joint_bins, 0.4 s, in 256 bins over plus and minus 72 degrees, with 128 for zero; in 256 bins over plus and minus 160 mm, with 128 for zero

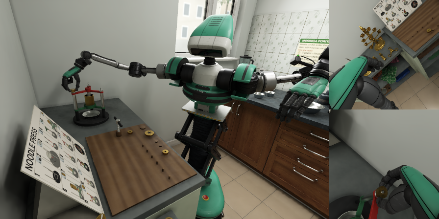R joints 66 77 -33 63 74 -73 -5, 516 -655 232, 0 0 -100, 96 -27 0, 22, tips 15 29 124, 24 67 125, 6 66 125, -10 40 62, -21 40 55. L joints 79 123 -48 121 128 -72 -25, 321 411 322, 1 0 -100, -87 50 -1, 96, tips 15 12 123, 21 -106 124, 4 -106 125, -13 -107 122, -28 -104 102. Torso joints 230. Base. Camera 1003 339 539, -77 -51 -39, -57 82 5

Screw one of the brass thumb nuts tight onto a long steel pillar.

138 115 121 135 74 97 215 19 128 130 127 128 127 128 128 127 127 128 128 127 127 128 126 128 128 128 128 128 128 128 255 128 128 128 128 128 128 128 128 128 128 128 128 128 128 128 128 128 128 128
